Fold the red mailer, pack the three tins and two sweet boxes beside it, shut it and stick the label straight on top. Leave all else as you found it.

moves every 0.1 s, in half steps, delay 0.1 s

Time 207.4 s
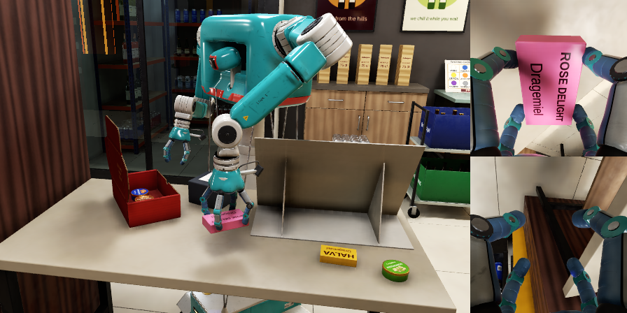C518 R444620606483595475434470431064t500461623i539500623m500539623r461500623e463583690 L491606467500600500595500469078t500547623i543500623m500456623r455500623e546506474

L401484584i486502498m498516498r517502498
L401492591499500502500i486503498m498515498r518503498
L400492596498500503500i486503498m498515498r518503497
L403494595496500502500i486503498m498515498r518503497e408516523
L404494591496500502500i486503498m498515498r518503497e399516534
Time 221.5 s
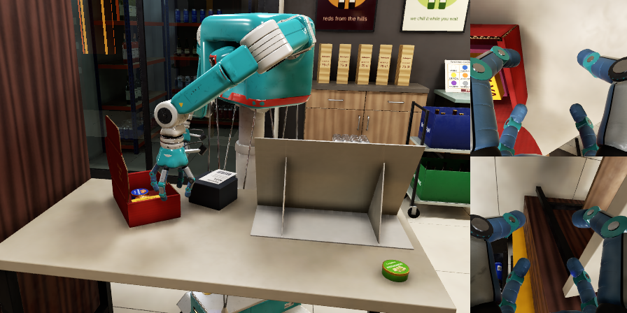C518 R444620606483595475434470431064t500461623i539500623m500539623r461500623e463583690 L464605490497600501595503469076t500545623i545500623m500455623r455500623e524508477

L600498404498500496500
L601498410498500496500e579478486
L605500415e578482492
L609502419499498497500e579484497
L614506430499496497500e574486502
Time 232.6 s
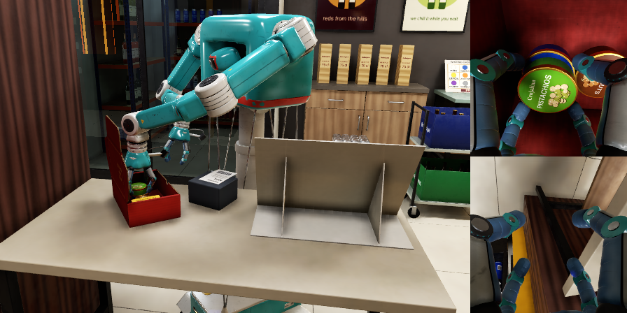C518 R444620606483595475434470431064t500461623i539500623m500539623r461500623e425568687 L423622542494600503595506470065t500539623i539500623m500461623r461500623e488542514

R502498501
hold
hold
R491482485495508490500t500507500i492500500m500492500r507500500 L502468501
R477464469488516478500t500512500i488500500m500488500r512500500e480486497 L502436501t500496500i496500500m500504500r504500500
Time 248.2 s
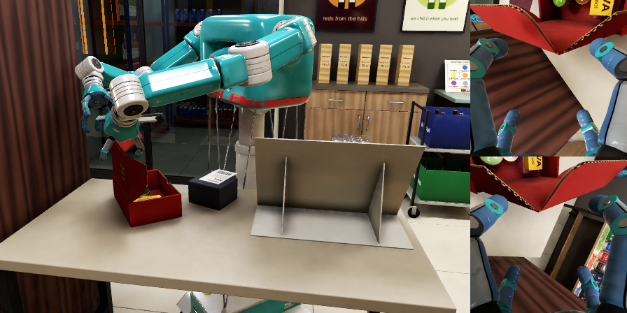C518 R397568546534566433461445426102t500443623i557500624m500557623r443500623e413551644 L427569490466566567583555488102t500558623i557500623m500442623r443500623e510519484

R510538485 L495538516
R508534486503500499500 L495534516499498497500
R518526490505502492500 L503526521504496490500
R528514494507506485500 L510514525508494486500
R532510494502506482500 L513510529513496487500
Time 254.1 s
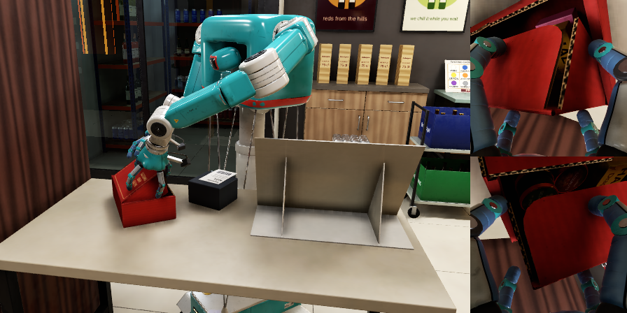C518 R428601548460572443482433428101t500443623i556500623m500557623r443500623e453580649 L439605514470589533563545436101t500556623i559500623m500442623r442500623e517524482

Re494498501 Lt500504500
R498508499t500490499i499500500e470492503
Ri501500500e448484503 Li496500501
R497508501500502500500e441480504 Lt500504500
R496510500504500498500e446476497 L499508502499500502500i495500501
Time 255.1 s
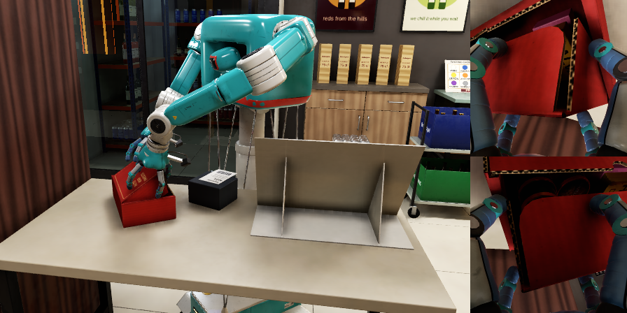C518 R428603546473586457483451414102t500442624i558500623m500557623r443500623e435568639 L439606515470592526560539430101t500557623i558500623m500442623r442500623e515521482

R502524489545482481500 L507512511471510501500t500506499
R505516496533482485500t500491498 L511510509475502491500m500502500
R506510501519482488500t500493498 L511506509483494482500t500500501
R508502503516480489500t500503500 L511504509490486478500t500497501i495500500m500504501
R509502501518480490500t500508501i498500500 L513506506497482475500t500496501m500504501
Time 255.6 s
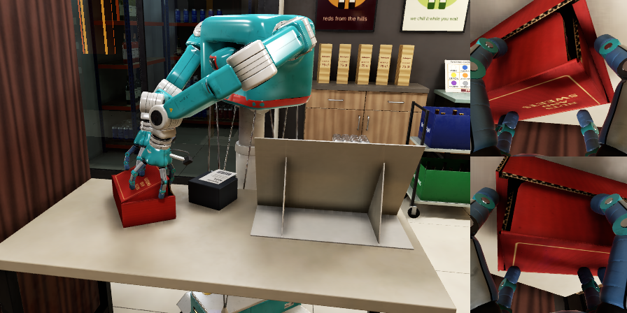C518 R429608544490598480494480402113t500434621i558500623m500560623r443500623e434559627 L441608516478597508562520424108t500561623i557500624m500440622r442500623e508519485

R512502503515482483500i499500500m500497501e493476477 L517508503501490475500t500497500
R515504507515484479500t500505501e494476480 L517506506504498474500i501500500m500504501
R512506507517490480500 L516506508502502473500i503500500m500504501
R512508507516496482500 L513508506501502475500i504500500m500501500
R507504504509500489500m500501500r504500501 L507504504502502485500m500499500r504500501
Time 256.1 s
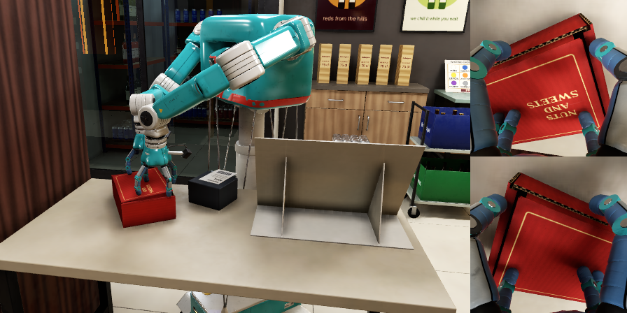C518 R433609546507600496506495400102t500442623i557500623m500557623r439500623e434553620 L445611517502600508569505428100t500558623i555500623m500444624r439500623e502521489

R503500502m500501500
Rr505500501 L503502502r505500501
Rr506500501 L503502502r506500501
R501496503r507500501 L503496502r507500501
R500474504r508500501 L504476505501500498500e500482496
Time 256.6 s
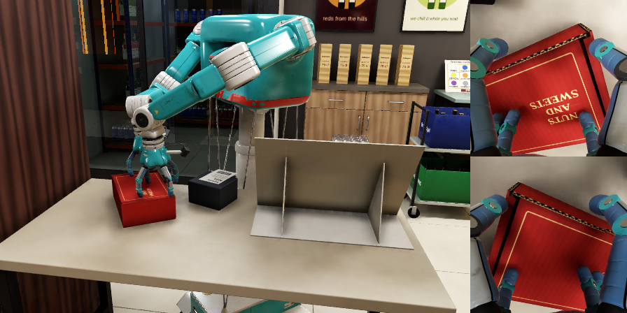C518 R433609546510599498506498400102t500442623i557500623m500558624r441500623e434553620 L446611518506599508569502427101t500557623i557500623m500443624r441500623e501521489

R494452510498502503500t500504500i495500500m500496499r507500500 L507454511t500495500i496500500m500504500r507500501e504466490
R483450532491504511500t500511500i488500500m500489500r511500500 L516444531t500489500i489500500m500511500r511500500
R470460556485504521500t500511500i488500500m500489500r512500500 L528448553t500489500i489500500r511500500
R457472581479506530500t500508500i488500500m500488500r512500500 L541466575t500492500i489500500m500511500r511500500
R449480593474508534500t500505500i488500500m500488500r512500500 L550484590t500495500i489500500m500511500r512500500
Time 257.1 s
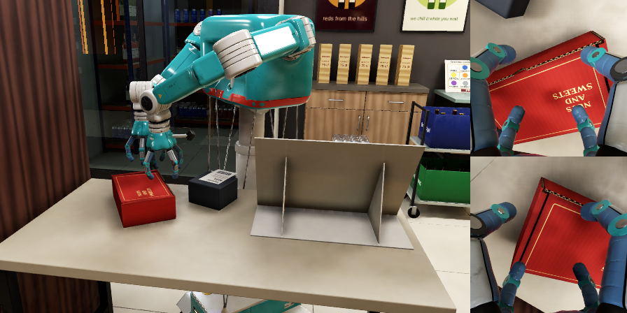C518 R426599557495599487503487401080t500453623i546500623m500547623r456500623e426559636 L452599528506599508569502427080t500546623i547500623m500453624r455500623e502513487

R447482601472508537500t500504500i488500500m500488500r512500500 L556494599t500496500i488500500m500512500r512500500
R448480602472508537500t500505500i488500500m500488500r512500500 L557496597t500495500i488500500m500512500r512500500e478504517
R453482591474508534500t500511500i488500500m500488500r512500500 L552498587t500490500i488500500m500512500r512500500
R461486575478506528500t500512500i488500500m500488500r512500500 L543498571t500488500i489500500m500508500r506500500
R471490555485504521500t500512500i489500500m500488500r506500500 L532500551t500488500i494500500m500506500r506500500
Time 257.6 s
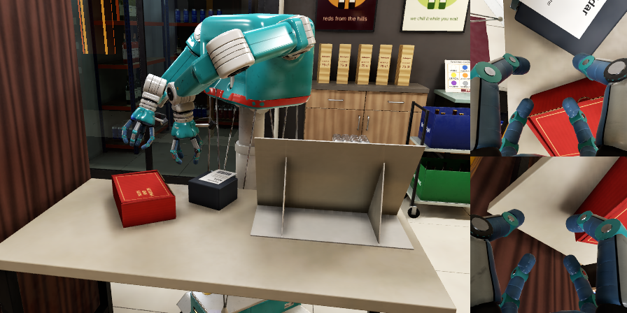C518 R411595582464586465503464407051t500465623i528500623m500529623r473500624e420566671 L466599552506599509569502427052t500535623i530500624m500470624r471500624e497515491

R481490535489502514500t500512500i495500500m500494500r506500500 L521498534t500497499i495500498m500505498r505500498
R491494518495502508500t500507500m500498499r502500499 L512498519t500489496i482500493m500519493r519500493
Rt500507497i488500495m500488495r513500495 Lt500498499i497500499m500503499r503500499
R500498500t500503500i498500500m500498500r501500500 Lt500489497i488500495m500512495r512500495
Rt500506498i492500497m500493497r507500497 Lt500502502i508500503m500493503r491500503
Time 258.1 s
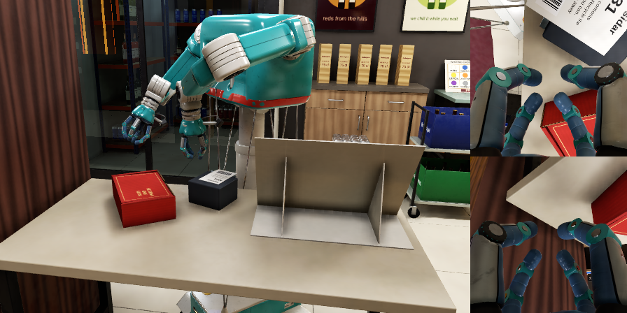C518 R408594587457582462505460409027t500478622i517500621m500518621r483500621e421566678 L469599557506599509569502428030t500525621i519500620m500481620r482500620e495516493

Rt500512495i485500492m500485492r515500492 Lt500499500i499500500m500501500r500500501
Rt500500501i500500501m500500501r499500500 Lt500503502i509500503m500492503r491500503
Ri508500504m500507504r492500504 Li505500502r494500502 B500500502
Ri512500505 Li505500502m500495502 B500500507
B500500517
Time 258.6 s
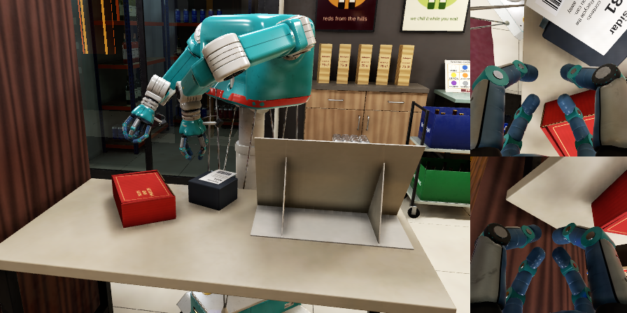C518 R408594586458582461505460409026t500479623i518500623m500518623r481500622e420566677 L469599557506599509569502428036t500525623i525500623m500476623r475500623e496516493

Lr499500500 B500500528
R504496500 B500501536
L503498499 B500502543
B500503551
B500505558
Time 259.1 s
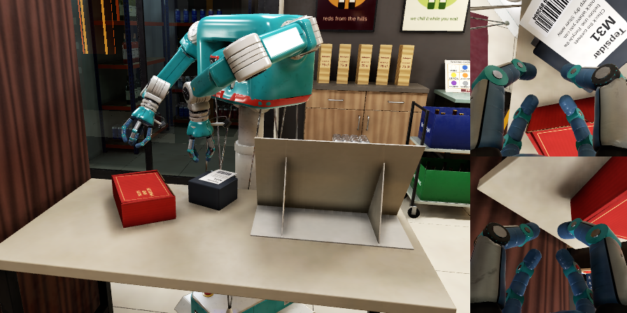C518 R412594574463582457516460410029t500479623i521500623m500521623r479500623e414566668 L476599552505599509577502437037t500525623i525500623m500475623r474500623e508516492

B500506563
R501498498 B500508568
B500510571
B500513575
B499515575
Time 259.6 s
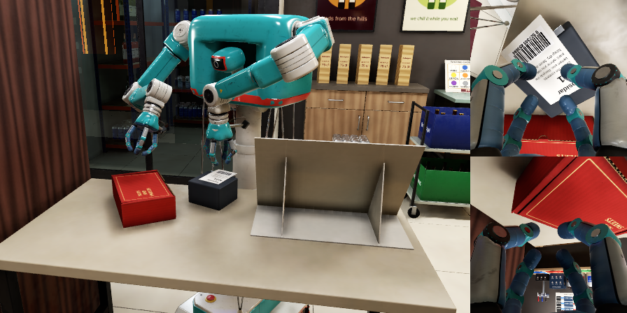C518 R424594550475582448539460417029t500479623i521500623m500521623r479500623e402566642 L491599546502599510591502459037t500525623i525500623m500475623r474500623e537516495

L502498501 B499518574
B499520575
B499523572
B498526568
B497528565
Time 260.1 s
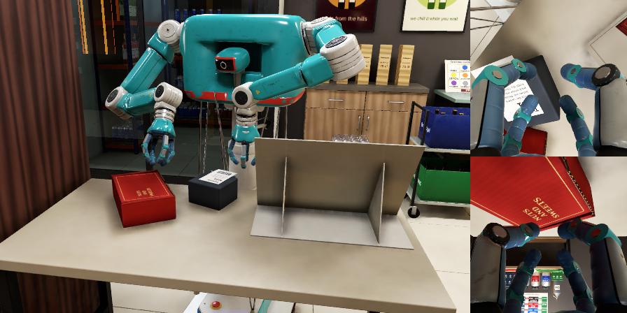C518 R447594524493582443564460434029t500479623i521500623m500521623r479500623e397566600 L512599542499599511600502491037t500525623i525500623m500475623r474500623e575516511

B497531561
B497533558
B497535551
B497538544
B497540538
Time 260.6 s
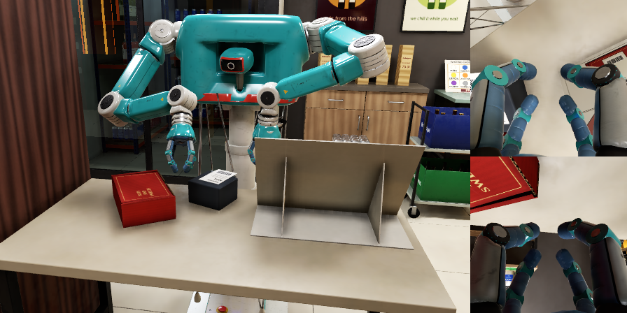C518 R466594512505582443576460449029t500479623i521500623m500521623r479500623e400566576 L526599543496599510599502512037t500525623i525500623m500475623r474500623e593516526

B498541535
B499542533
R501496503 B500543523
hold
L499496502 B500544505
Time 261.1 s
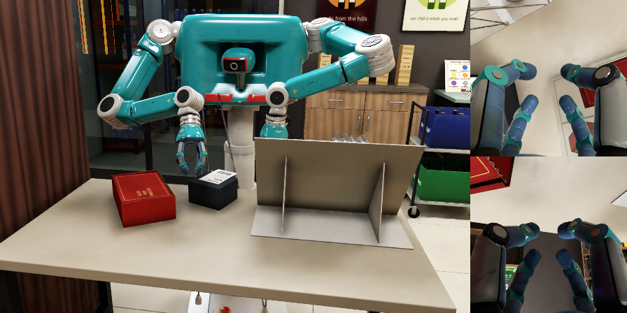C518 R472594510509582444579460454029t500479623i521500623m500521623r479500623e402566569 L530599545496599510598502519037t500525623i525500623m500475623r474500623e598516533

B496545492
B491543487
R500496504 B487542479
L499498502 B483541470
R499498502 B480539460
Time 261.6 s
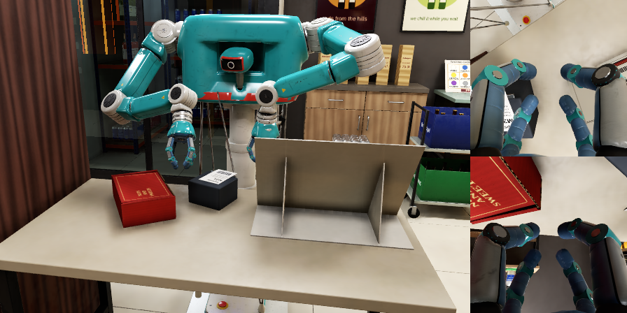C518 R459594525501582443572460443029t500479623i521500623m500521623r479500623e399566594 L521599551497599510600502504037t500525623i525500623m500475623r474500623e587516529

B477537454
R499498502 B475535450
B474532450
R500498500 B473529450
L499498502 B474527454
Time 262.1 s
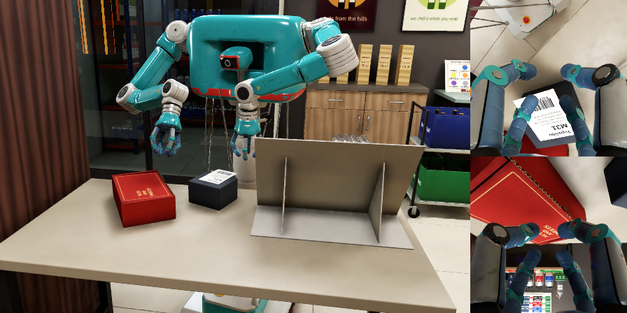C518 R442594556486582444555460427029t500479623i521500623m500521623r479500623e401566638 L508599564500599511598502478037t500525623i525500623m500475623r474500623e566516526

B477524462
B479521471
B483520482
B487518495
B492517505
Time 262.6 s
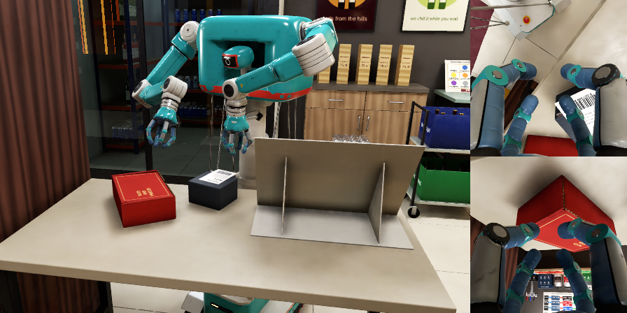C518 R435594575478582447543460419029t500479623i521500623m500521623r479500623e407566662 L503599574502599510593502464037t500525623i525500623m500475623r474500623e554516527

R501496498
hold
hold
R502498504
hold
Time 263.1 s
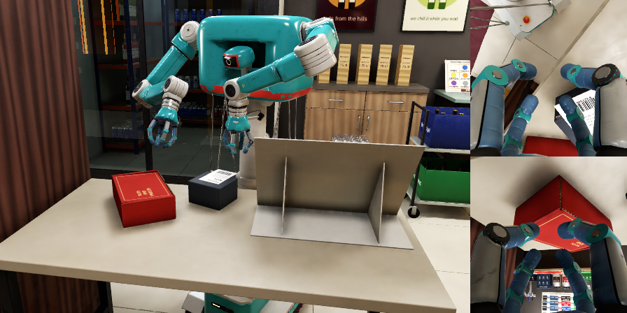C518 R436594574478582447544460420029t500479623i521500623m500521623r479500623e407566661 L504599574502599511594502465037t500525623i525500623m500475623r474500623e556516528

L501498498
hold
hold
hold
L500500500508486503500 B500500500
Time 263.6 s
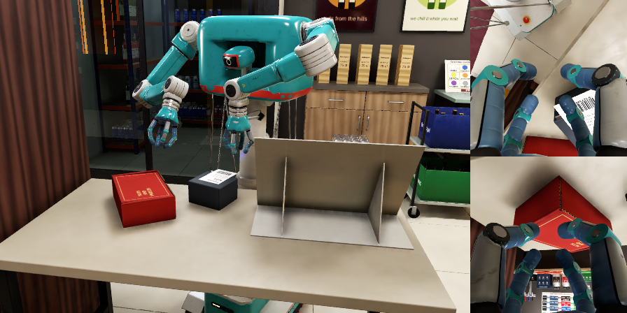C518 R436594574479582447544460420029t500479623i521500623m500521623r479500623e407566661 L504599574502599511594502465037t500525623i525500623m500475623r474500623e556516528

L498502499518470504500
L496506495527456505500
L496504500534446507500
L497506501541436509500
L495510497548428513500
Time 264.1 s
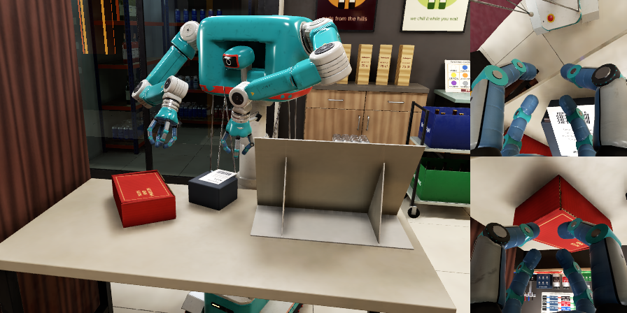C518 R436594574479582447544460420029t500479623i521500623m500521623r479500623e407566661 L502600574486592535599511511037t500525623i525500623m500475623r474500623e571524527

L495512497549426516500
L496510500549424519500e591548524
L496510502550424522500
L496510502549426523500
L498510503548426525500
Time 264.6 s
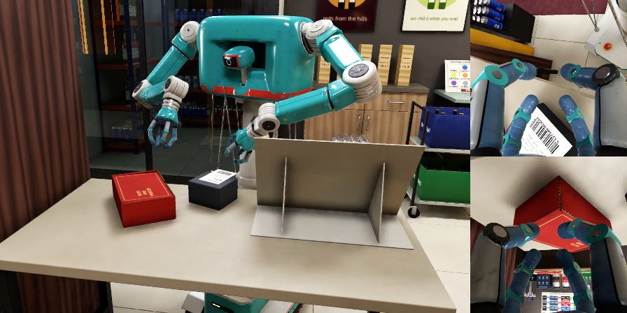C518 R436594574479582447544460420029t500479623i521500623m500521623r479500623e407566661 L499603574439564547563503577037t500525623i525500623m500475623r474500623e596538535

L500510504547426527500
L504510505544424527500
L506510506545422526500e562574590
L510508506545422526500e557580609
L518508502545424526500e546572611
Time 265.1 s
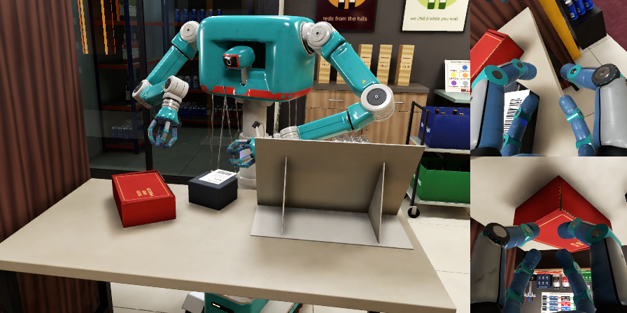C518 R436594574479582447544460420029t500479623i521500623m500521623r479500623e407566661 L499606574405531509500470595037t500525623i525500623m500475623r474500623e614557557

L524506499546424524500e535558607
L532508494550426522500
L539508491552432516500
L538510488550442510500
L518516486535458508500
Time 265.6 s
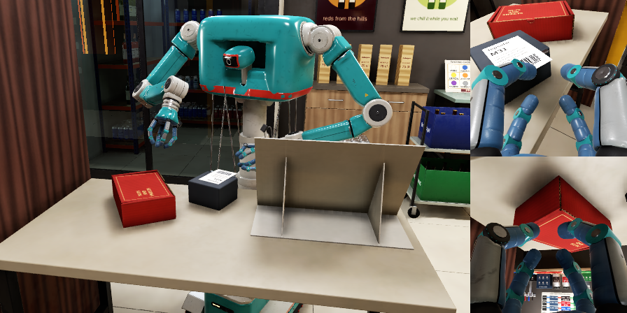C518 R436594574479582447544460420029t500479623i521500623m500521623r479500623e407566661 L509608570412524459455428554037t500525623i525500623m500475623r474500623e622568583

L493520481517476506500
L479522480507490504500
L477516484498498503500
L485508493
hold
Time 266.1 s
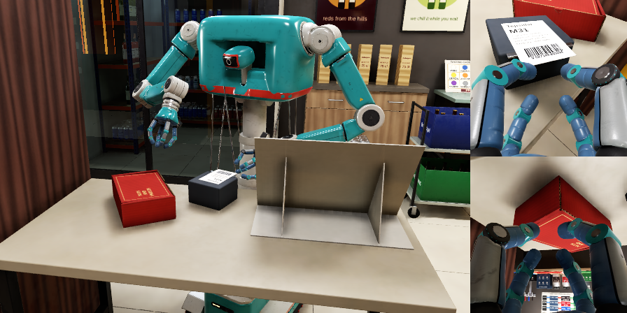C518 R436594574479582447544460420029t500479623i521500623m500521623r479500623e407566661 L505613565416523451453423544037t500525623i525500623m500475623r474500623e617573586

L500498500
hold
L498498499
L484496492
L468496483
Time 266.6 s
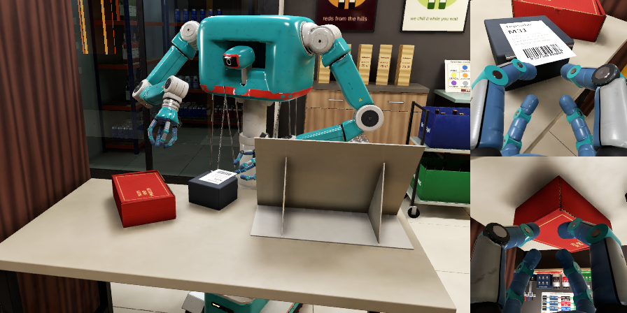C518 R436594574479582447544460420029t500479623i521500623m500521623r479500623e407566661 L503613565416523451453423544037t500525623i525500623m500475623r474500623e615573586

L461496476
L461496476
L467498482
L475498487
L488498493
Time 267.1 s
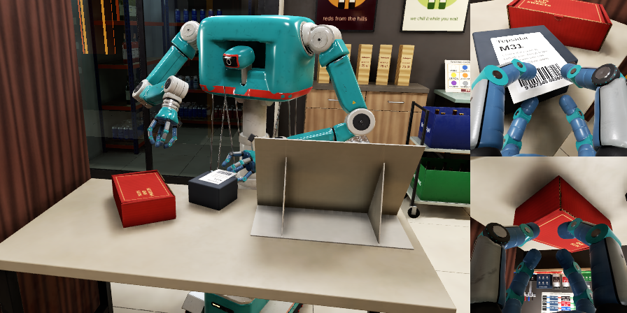C518 R436594574479582447544460420029t500479623i521500623m500521623r479500623e407566661 L494613559416523451453423544037t500525623i525500623m500475623r474500623e607576582

Le495500492
hold
Lt500496500i496500500m500504500r504500500
Li495500500m500505500r505500500
Lt500496500i495500500m500505500
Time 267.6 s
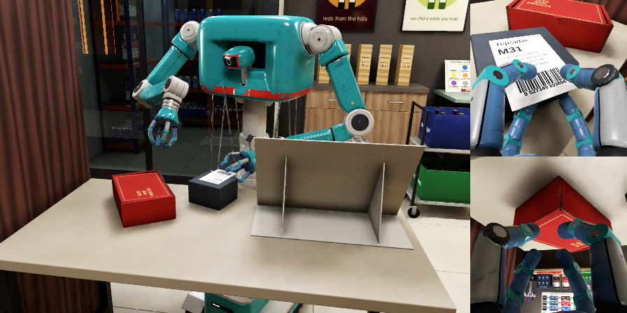C518 R436594574479582447544460420029t500479623i521500623m500521623r479500623e407566661 L494613559416523451453423544032t500523623i523500623m500477623r477500623e607576581

Lt500496500i495500500m500505500r505500500
Lt500496500i495500500m500505500r505500500
Lt500496500i495500500m500505500r505500500
Lt500496500i495500500m500505500r505500500
Lt500496500i495500500m500506500r505500500
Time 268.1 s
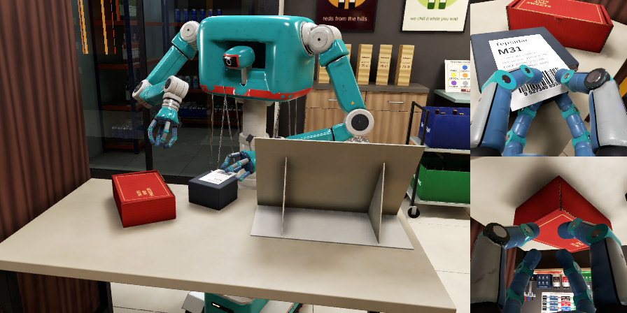C518 R436594574479582447544460420029t500479623i521500623m500521623r479500623e407566661 L494613559416523451453423544019t500517623i516500623m500484623r483500623e607576581

Lt500496500i495500500m500506500r505500500
Lt500496500i494500500m500506500r505500500
Lt500496501i494500500m500506500r505500500
Lt500496500i494500499m500506499r506500499
Lt500495500i499500499m500506499r506500500
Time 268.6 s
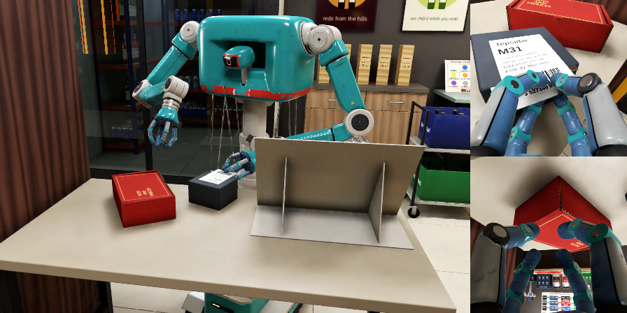C518 R436594574479582447544460420029t500479623i521500623m500521623r479500623e407566661 L494613559416523451453423544005t500511624i510500624m500492624r490500624e607576581

Lt500494500m500505500r506500500
Lt500495500m500501499r501500499
Lt500497498i492500497m500506497r506500497
Lt500492494i485500492m500514491r514500491
Lt500488491i479500488m500521486r521500487
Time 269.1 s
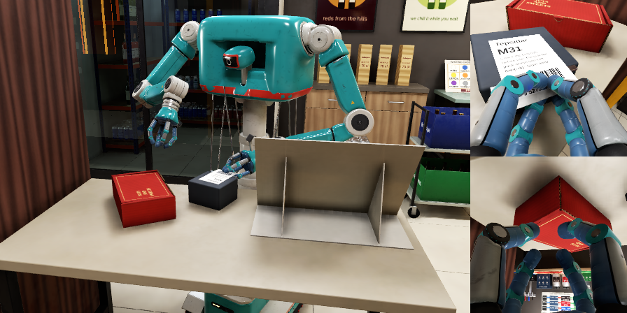C518 R436594574479582447544460420029t500479623i521500623m500521623r479500623e407566661 L494613559416523451453423544001t500507624i510500624m500493624r491500624e607576581

L500498500i479500487m500521486r521500486
L500494500r520500487
L502474501m500519487
L503450502
L506432506t500491494i485500491m500517489r517500489
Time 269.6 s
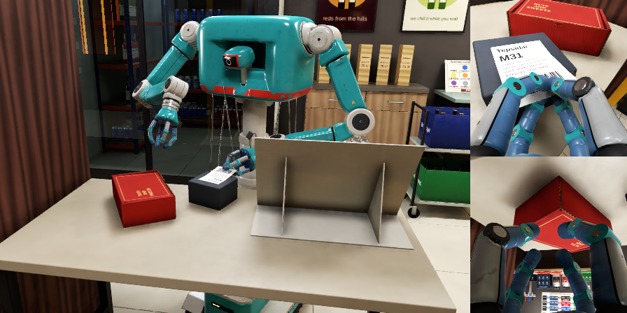C518 R436594574479582447544460420029t500479623i521500623m500521623r479500623e407566661 L494607559416523451453423544000t500506622i507500623m500494623r493500623e608575580

L507426507t500493495i488499493m500514491r514500491
L507436507
L508452505i488499493
L505474503t500492496
hold
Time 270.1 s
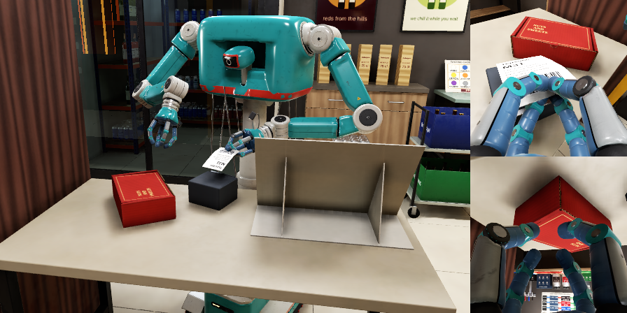C518 R436594574479582447544460420029t500479623i521500623m500521623r479500623e407566661 L496593560416523451453423544000t500506622i507500623m500494623r493500623e612571575

hold
hold
R486496482 L478496491499506502500
R468494461 L452496479500514500500
R450494443 L427496469500520500500
